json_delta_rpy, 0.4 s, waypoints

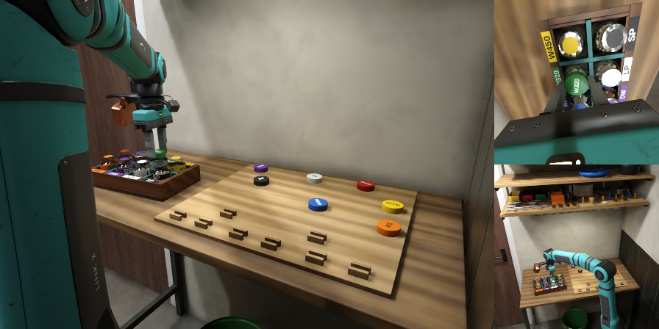R 588 332 90, 0 0 -100, -100 -10 0, 41. Camera -65 -295 331, 84 44 -31, 46 -89 -2

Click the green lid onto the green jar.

{"arm": {"position": {"x": -0.1, "y": 1.0, "z": -6.9}, "rotation": {"roll": 0.2, "pitch": -0.1, "yaw": 0.5}, "grip": 0.29}}
